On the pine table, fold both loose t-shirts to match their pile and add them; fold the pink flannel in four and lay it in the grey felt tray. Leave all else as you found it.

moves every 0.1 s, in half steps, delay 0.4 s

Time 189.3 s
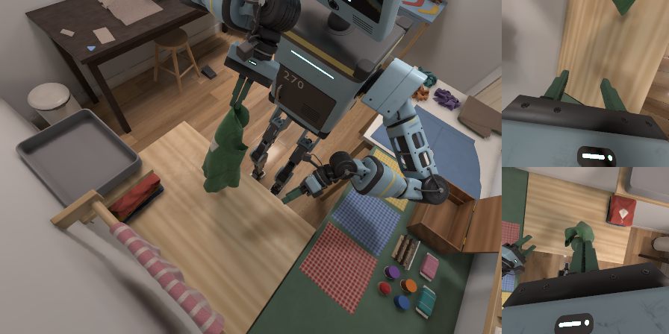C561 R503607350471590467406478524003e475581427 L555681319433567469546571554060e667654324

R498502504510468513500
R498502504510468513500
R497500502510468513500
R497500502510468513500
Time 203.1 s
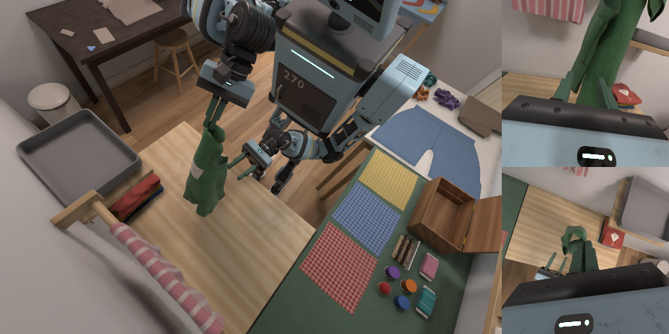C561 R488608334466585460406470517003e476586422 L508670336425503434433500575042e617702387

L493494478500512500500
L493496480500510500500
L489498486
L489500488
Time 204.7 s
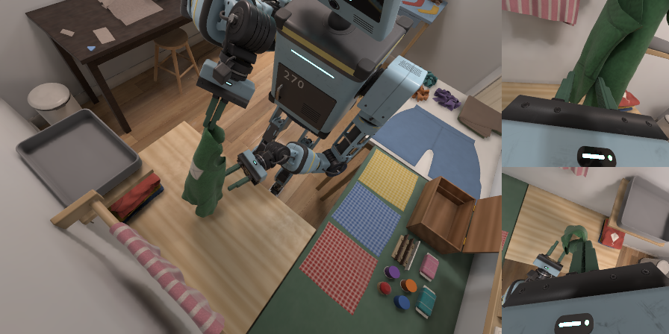C561 R488608334466585460406470517003e476586422 L501668325418503443443500582039e614699370

hold
hold
hold
hold
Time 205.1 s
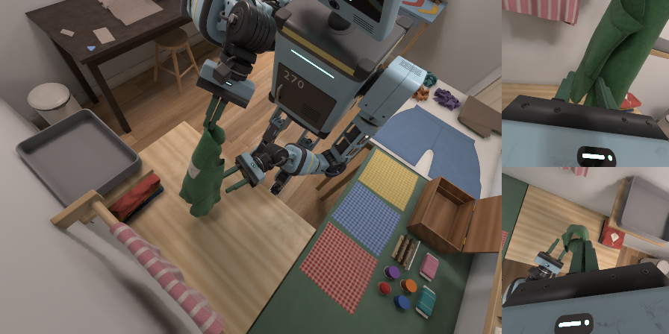C561 R489608334466585460406470517003e476586422 L499668323418503443443500582039e613698368

hold
hold
hold
hold
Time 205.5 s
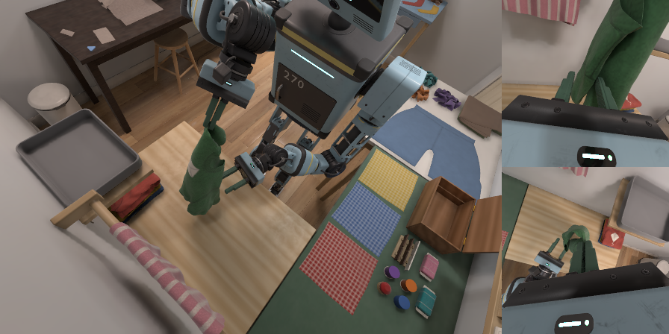C561 R489608334466585460406470517003e476586422 L499668323418503443443500582039e613698368

hold
L497500490
L493500480
L490500480
L489500483
L490500487
L490498490
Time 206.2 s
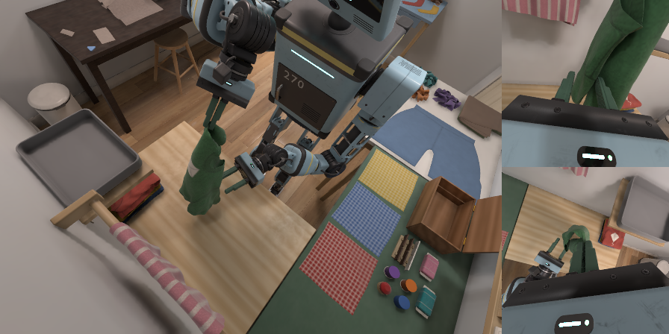C561 R489608334466585460406470517003e476586422 L499668322418503443443500582039e612698367

L491498492
L494500492
hold
hold
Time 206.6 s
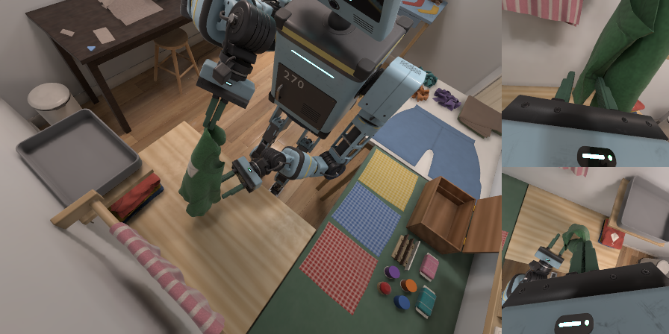C561 R488608334466585460406470517003e476586422 L496668318418503443443500582039e610696365

hold
hold
hold
hold
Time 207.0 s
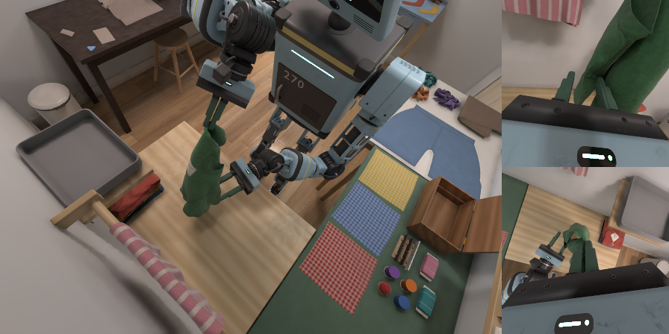C561 R488608334466585460406470517003e476586422 L495668317418503443443500582039e610696365

hold
hold
hold
hold
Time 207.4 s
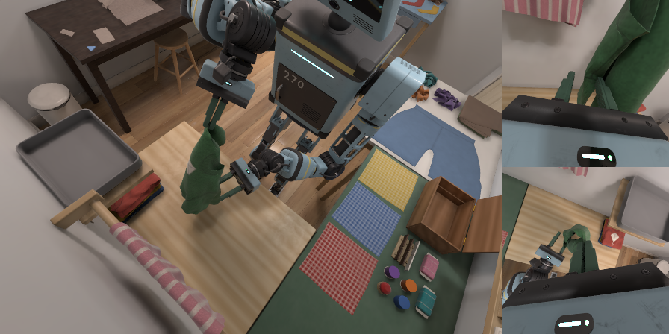C561 R488608334466585460406470517003e476586422 L495668317418503443443500582039e610696365

hold
hold
hold
hold
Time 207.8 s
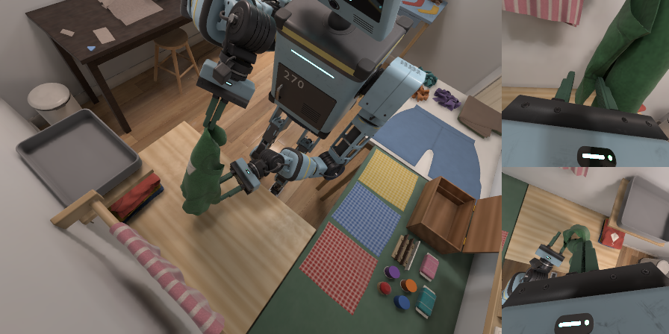C561 R488608334466585460406470517003e476586422 L495668317418503443443500582039e610696365

hold
hold
hold
hold
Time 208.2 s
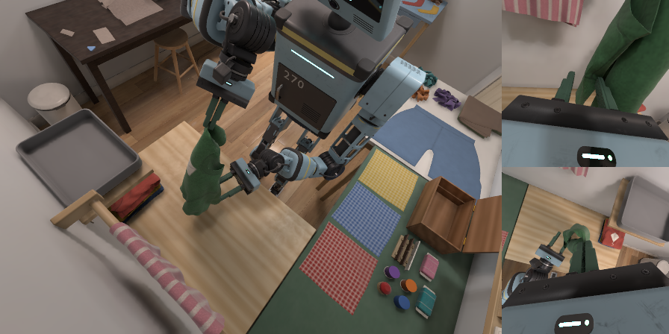C561 R488608334466585460406470517003e476586422 L495668317418503443443500582039e610696365

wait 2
L495500496500500500497
L488500491500500500495
L486500491
L485500494500500500491
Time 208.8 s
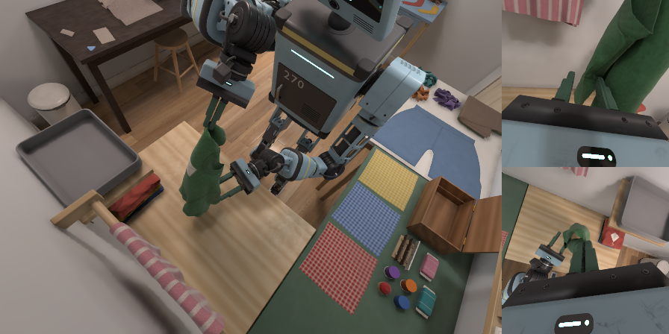C561 R488608334466585460406470517003e476586422 L495668317418503443443500582039e610696365

L490500500
L495500504500500500492
L496500508
L496500508500500500491
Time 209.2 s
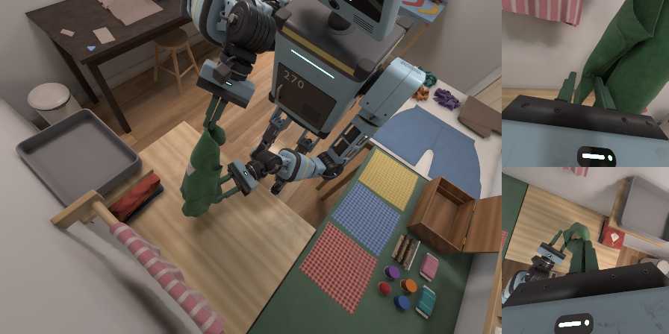C561 R488608334466585460406470517003e476586422 L493668315418503443443500582025e607695364

L496502508
L496500508500500500495
L496500505
L498500504
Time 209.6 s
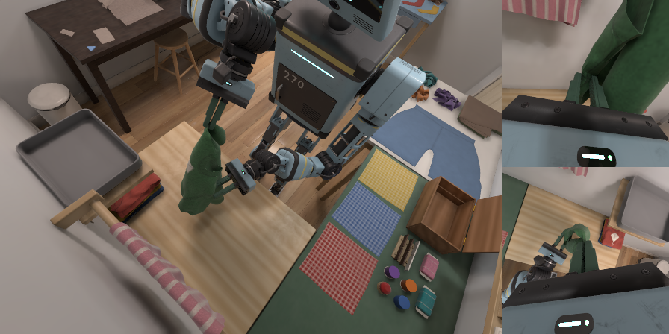C561 R489608334466585460406470517003e476586422 L492668317418503443443500582006e606695365

hold
hold
hold
hold
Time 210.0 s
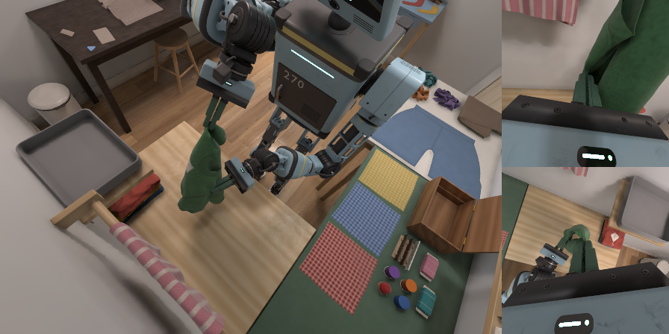C561 R488608334466585460406470517003e476586422 L491668318418503443443500582002e605695366

hold
hold
hold
hold
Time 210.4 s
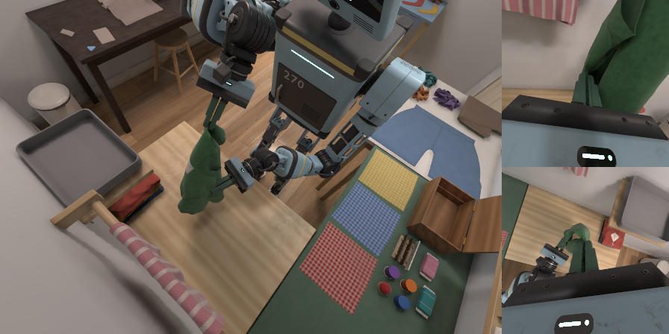C561 R488608334466585460406470517003e476586422 L491668318418503443443500582002e605695366

hold
hold
hold
hold
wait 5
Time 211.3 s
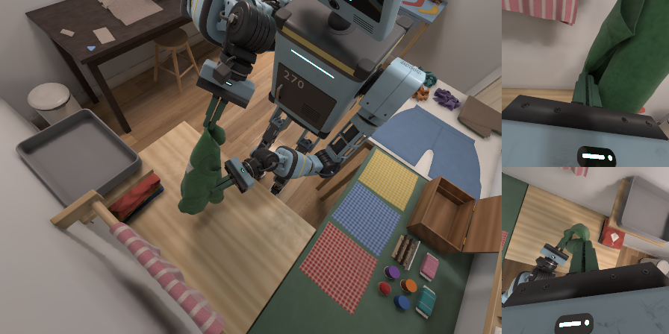C561 R488608334466585460406470517003e476586422 L491668318418503443443500582002e605695366

hold
B499501500
B493506500
B483513500
B475519500
R512494503498500501500 B475520500
B483514500
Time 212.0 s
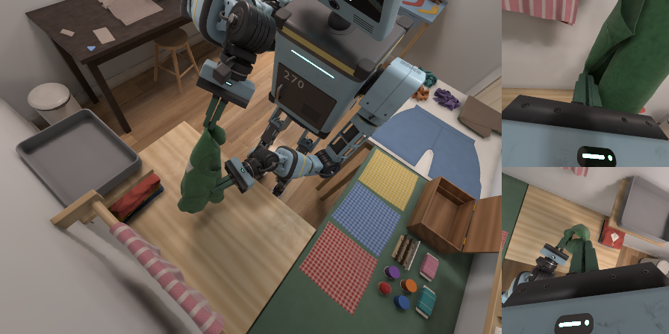C561 R489609334466585460406470517003e477586422 L491669318418504443443500582002e607695366

hold
hold
B501499500
B499501500
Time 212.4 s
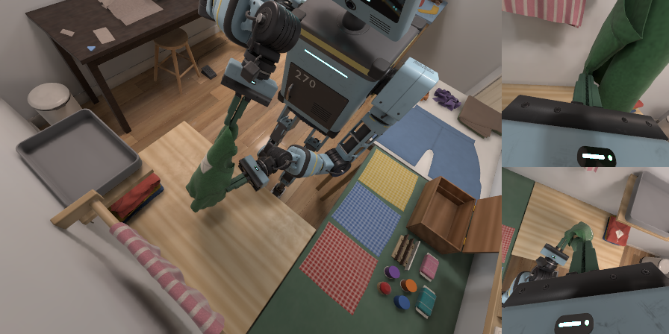C561 R504607337465584459406470517003e489586425 L506667321418503443443500582002e619695369

B497502501
B496503501
B495504500
B495504499
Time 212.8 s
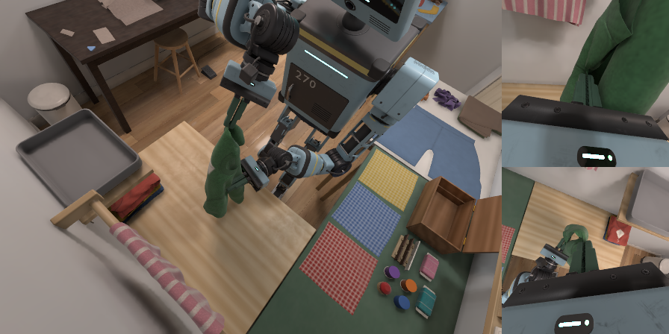C561 R501609336466585460406471518003e489586425 L503669320418503443443500582002e619695369

B495504500
B494505500
B493506500
B493506500
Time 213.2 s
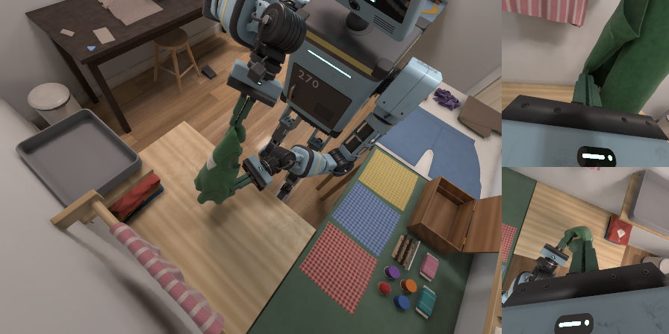C561 R504608337466585460406470518003e491586425 L506669321418503443443500582002e621695369

B493505500
B493506500
R498500501 B492506500
B492507500
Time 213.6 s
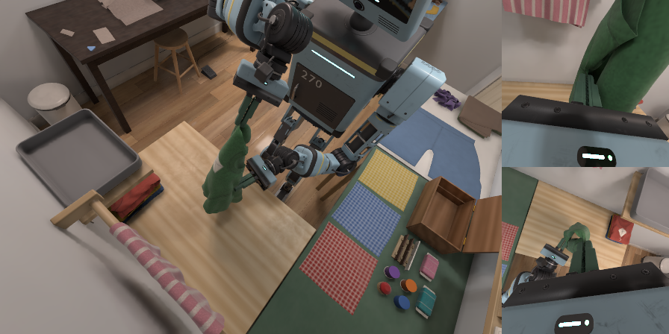C561 R508608337466585460406470517003e495586426 L510668321418503443443500582002e625695370

B491507500
B491507500
B492506501
B492507501
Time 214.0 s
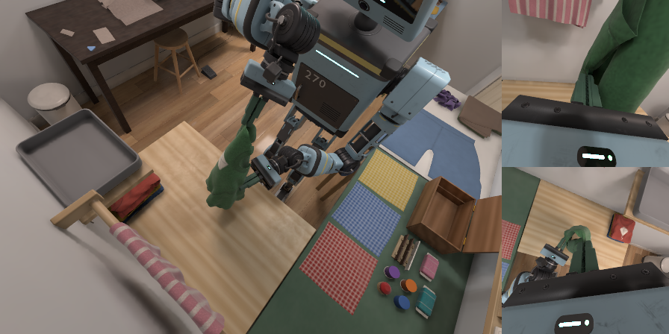C561 R512608338466585460406470517003e499586426 L514668322418503443443500582002e629695371

B492507500
B492507500
B492506500
B492506500
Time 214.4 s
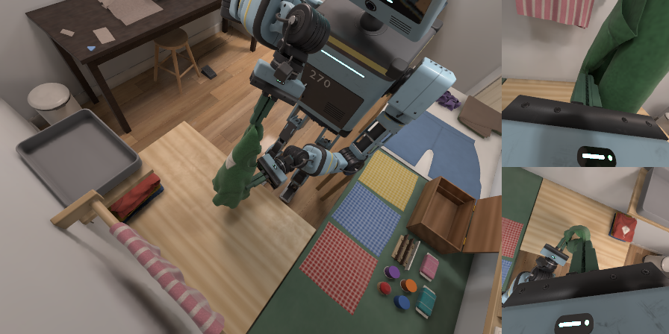C561 R517608339466585459406470517003e504586427 L519668323418503443443500582002e634695371

B492506500
B493505500
B494505500
B494505500
